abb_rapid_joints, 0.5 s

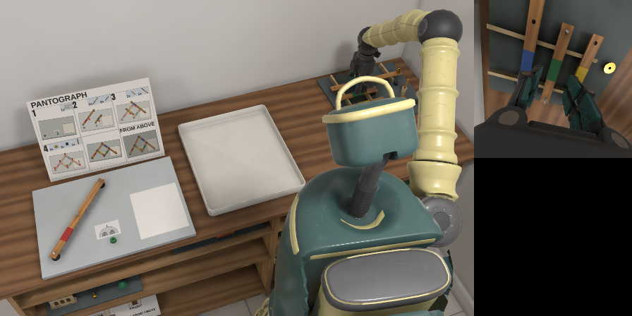R joints 124 15 5 79 -18 -46 83, 877 -345 89, 0 0 -100, -99 -17 0, 48. Torso joints 589. Base. Camera -544 388 1497, 62 -11 -78, -16 -99 1
MoveAbsJ [124.3,15.1,5.3,79.3,-17.9,-45.8,83.1], vmax, fine, tool0;
g_MoveTo 48.2;
Set_torso [588.5];
Set_base [0.0,0.0,0.0];

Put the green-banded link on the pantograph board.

MoveAbsJ [123.7,15.2,5.0,79.0,-17.9,-45.3,82.9], vmax, fine, tool0;
Set_torso [587.7];
